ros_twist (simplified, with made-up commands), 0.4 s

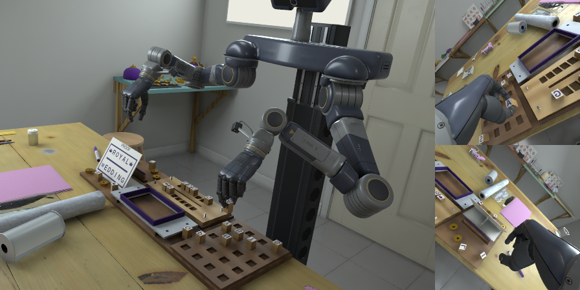R 415 -360 184, 0 0 -100, 98 18 0, 13, tips 15 27 124, 15 67 126, 7 43 74, -10 40 66, -22 39 60. L 431 149 91, 0 0 -100, -100 0 0, 5, tips 15 -33 124, 15 -62 125, 6 -44 65, -10 -41 58, -21 -41 53. Base. Camera 1062 742 530, -66 -69 -32, -74 66 10

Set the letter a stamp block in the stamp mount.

right_twist: {linear: {x: 0.000, y: 0.000, z: 0.000}, angular: {x: 0.00, y: 0.00, z: 0.00}}
right_gripper: {position: 0.012}
right_thumb: {thumb_x: 0.000, thumb_y: 0.000, thumb_z: 0.000}
right_index: {index_x: 0.000, index_y: 0.000, index_z: 0.000}
right_middle: {middle_x: 0.000, middle_y: 0.000, middle_z: 0.000}
right_ring: {ring_x: 0.000, ring_y: 0.000, ring_z: 0.000}
right_little: {little_x: 0.000, little_y: 0.000, little_z: 0.000}
left_twist: {linear: {x: 0.051, y: -0.223, z: -0.002}, angular: {x: 0.00, y: 0.00, z: 0.00}}
left_gripper: {position: 0.000}
left_thumb: {thumb_x: 0.000, thumb_y: 0.000, thumb_z: 0.000}
left_index: {index_x: 0.000, index_y: 0.000, index_z: 0.000}
left_middle: {middle_x: 0.000, middle_y: 0.000, middle_z: 0.000}
left_ring: {ring_x: 0.000, ring_y: 0.000, ring_z: 0.000}
left_little: {little_x: 0.000, little_y: 0.000, little_z: 0.000}
cmd_vel: {linear: {x: 0.000, y: 0.000}, angular: {z: 0.000}}
